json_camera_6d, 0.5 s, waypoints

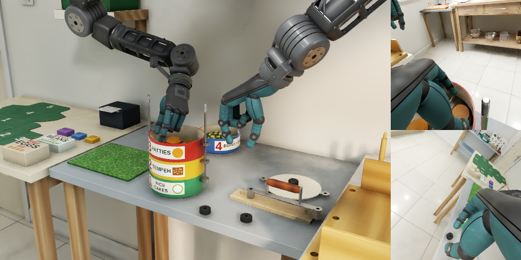R 88 19 840, 0 95 33, -85 -17 50, 16, tips 15 25 124, 15 69 126, 6 43 74, -10 41 66. L -94 9 1119, -39 90 19, -24 -30 92, 30, tips 15 -16 124, 15 -78 125, 6 -43 74, -10 -40 66. Base. Camera 1294, 0 -95 -33
{"right": {"position": [0.088, 0.019, 0.840], "rotation": [-0.524, 0.279, -0.805, -0.852, -0.168, 0.496], "gripper": 0.016, "thumb": [0.015, 0.025, 0.124], "index": [0.015, 0.069, 0.126], "middle": [0.006, 0.043, 0.074], "ring": [-0.010, 0.041, 0.066]}, "left": {"position": [-0.094, 0.009, 1.119], "rotation": [-0.887, -0.318, -0.334, -0.239, -0.301, 0.923], "gripper": 0.030, "thumb": [0.015, -0.016, 0.124], "index": [0.015, -0.078, 0.125], "middle": [0.006, -0.043, 0.074], "ring": [-0.010, -0.040, 0.066]}, "base": [0.000, 0.000, 0.000]}

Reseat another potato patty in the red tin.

{"right": {"position": [0.088, 0.019, 0.840], "rotation": [-0.524, 0.280, -0.805, -0.852, -0.168, 0.496], "gripper": 0.016, "thumb": [0.015, 0.025, 0.124], "index": [0.015, 0.069, 0.126], "middle": [0.006, 0.043, 0.074], "ring": [-0.010, 0.041, 0.066]}, "left": {"position": [-0.094, 0.040, 1.130], "rotation": [-0.888, -0.316, -0.333, -0.239, -0.301, 0.923], "gripper": 0.030, "thumb": [0.015, -0.015, 0.124], "index": [0.015, -0.078, 0.125], "middle": [0.006, -0.044, 0.073], "ring": [-0.010, -0.040, 0.066]}, "base": [0.000, 0.000, 0.000]}
